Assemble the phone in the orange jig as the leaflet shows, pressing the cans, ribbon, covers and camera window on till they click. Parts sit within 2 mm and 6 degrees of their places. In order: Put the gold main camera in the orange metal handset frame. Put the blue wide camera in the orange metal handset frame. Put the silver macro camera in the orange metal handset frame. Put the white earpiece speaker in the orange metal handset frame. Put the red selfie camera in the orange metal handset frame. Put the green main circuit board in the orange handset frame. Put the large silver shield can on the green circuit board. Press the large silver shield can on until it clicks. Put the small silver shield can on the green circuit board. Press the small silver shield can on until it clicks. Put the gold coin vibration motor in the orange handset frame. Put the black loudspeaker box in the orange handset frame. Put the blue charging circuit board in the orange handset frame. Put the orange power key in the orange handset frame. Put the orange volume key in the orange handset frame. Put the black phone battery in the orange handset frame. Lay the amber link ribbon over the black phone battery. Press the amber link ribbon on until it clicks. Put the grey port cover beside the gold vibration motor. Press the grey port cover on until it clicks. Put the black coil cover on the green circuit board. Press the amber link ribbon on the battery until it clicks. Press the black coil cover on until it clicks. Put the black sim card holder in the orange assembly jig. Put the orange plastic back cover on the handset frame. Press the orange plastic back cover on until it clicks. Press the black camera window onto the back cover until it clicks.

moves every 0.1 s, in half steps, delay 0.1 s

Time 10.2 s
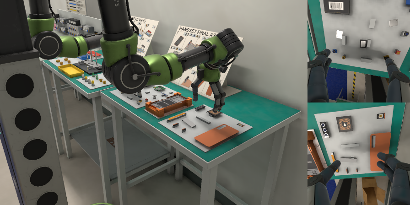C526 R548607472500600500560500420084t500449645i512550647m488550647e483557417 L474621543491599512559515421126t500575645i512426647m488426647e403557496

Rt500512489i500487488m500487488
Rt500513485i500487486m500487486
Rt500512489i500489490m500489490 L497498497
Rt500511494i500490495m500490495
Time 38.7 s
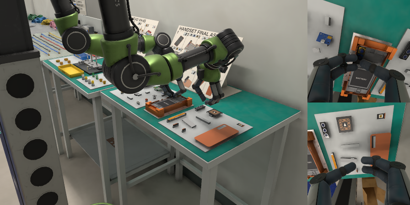C526 R549608473500600500560500420010t500486629i512513631m488513631e483557417 L522624523500600500573500432005t500511630i512488631m488491630e428556507

Lt500501500
hold
Lm500499500
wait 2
L486494498
L469488496
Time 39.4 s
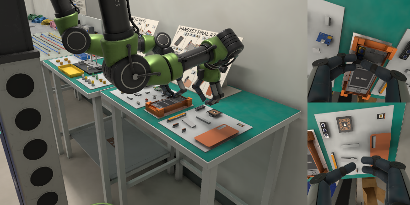C526 R549608473500600500560500420010t500486629i512513631m488513631e483557417 L522624523500600500573500432008t500513630i512487631m488488630e428556507

L441480491
L421478486
L424480486
L440486489
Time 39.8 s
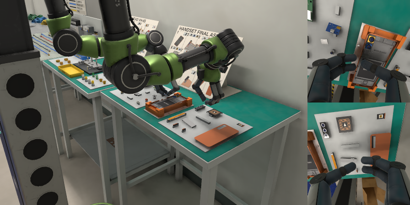C526 R549608473500600500560500420010t500486629i512513631m488513631e483557417 L514621522501600500573499432008t500513630i512487631m488488630e420557505

L466492493
hold
hold
hold
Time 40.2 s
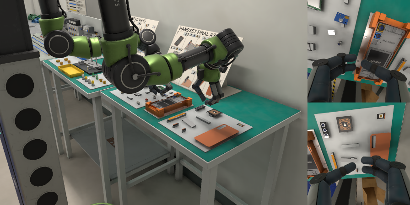C526 R548607473500600500560500420010t500486629i512513631m488513631e483557417 L507620520501600500573499432008t500513630i512487631m488488630e413558502

hold
hold
L491500510501502501500
L483506525501504501500t500501500m500499500
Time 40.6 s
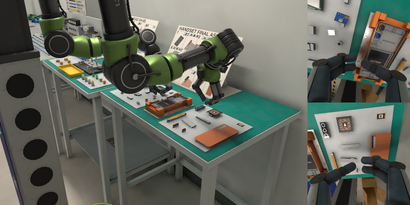C526 R549608473500600500560500420010t500486629i512513631m488513631e483557417 L507620520500600500573500432008t500513630i512487631m488488630e413558502

L470516548500506500500
L464526564500510500500
L462530563500510500500
L472528550500508500500
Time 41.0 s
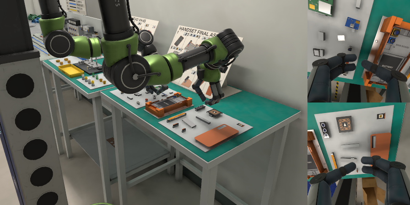C526 R549608473500600500560500420010t500486629i512513631m488513631e483557417 L502623528500600500570500429010t500514630i512487631m488487630e413558503

L482520529
hold
hold
hold
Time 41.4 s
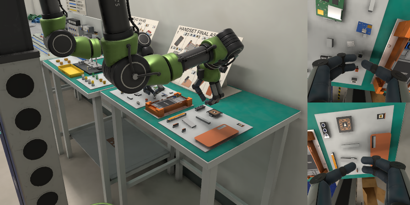C526 R549608473500600500560500420010t500486629i512513631m488513631e483557417 L500626534500600500568500427010t500514630i512487631m488487630e414557504

L499498499
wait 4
L499504499500502500500
L499510499500504500500
L499512499
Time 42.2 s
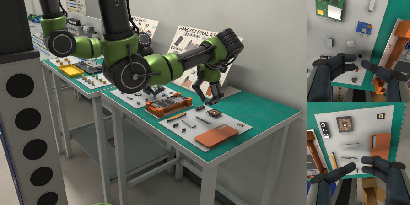C526 R549608473500600500560500420010t500486629i512513631m488513631e483557417 L499626534500600500568500427010t500514630i512487631m488487630e414557504

L499512499500504500500
L499510499
L499508499
hold
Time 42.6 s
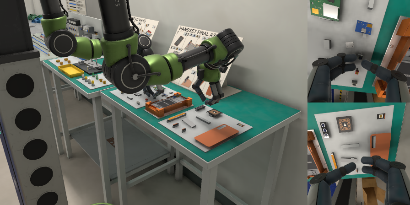C526 R549608473500600500560500420010t500486629i512513631m488513631e483557417 L500629533500600500566500425010t500514630i512487631m488487630e414557504

hold
hold
Lt500496500i500505499m500504500
Lt500495500m500505500
Lt500495500i500505500m500505500
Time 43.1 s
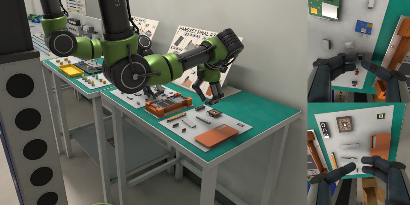C526 R549608473500600500560500420010t500486629i512513631m488513631e483557417 L500629533500600500566500425006t500512630i512489631m488488631e414557504

Lt500495500i500505500m500505500
Lt500495500m500505500
Lt500498498i500502498m500500499
Lm500499499
